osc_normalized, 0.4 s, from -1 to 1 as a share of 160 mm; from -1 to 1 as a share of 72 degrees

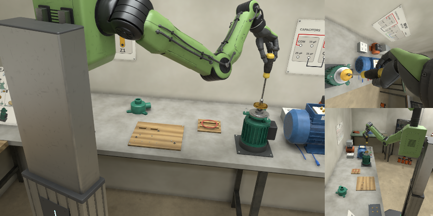R 587 -493 418, -21 -38 -90, 93 -37 -6, 33, tips 16 22 125, 24 71 125, 6 69 125, -10 42 61. Base. Camera -617 -619 767, 79 40 -46, 46 -89 2

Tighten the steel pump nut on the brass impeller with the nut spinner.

[0.005, 0.010, -0.001, -0.131, 0.054, 0.191, 0.29, -0.007, 0.010, 0.000, 0.000, 0.000, 0.000, 0.000, 0.008, 0.000, 0.000, -0.004, 0.017, 0.000, 0.000, 0.000]
